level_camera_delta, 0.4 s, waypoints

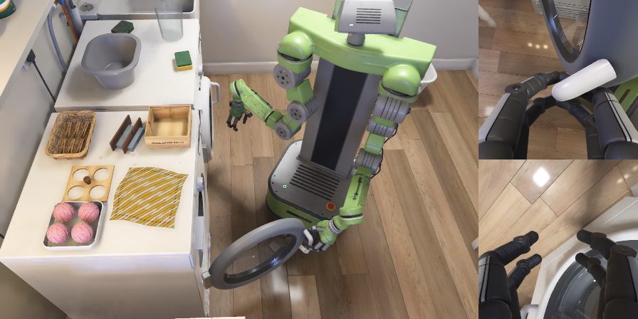R -5 1493 1385, -3 100 2, -62 0 -78, 50, tips 18 -33 146, 18 33 147, -18 33 147, -18 -33 146. L 295 1454 675, -48 87 -6, -14 -1 99, 0, tips 18 6 146, 18 -4 145, -18 -6 144, -18 3 141. Base. Camera 1914, 0 79 61, 100 0 0

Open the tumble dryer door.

R500500499500500500501t500500500i500500500m500500500r500499501 L518500395499526501501t501476485i500529479m500529481r500477486 B500500500
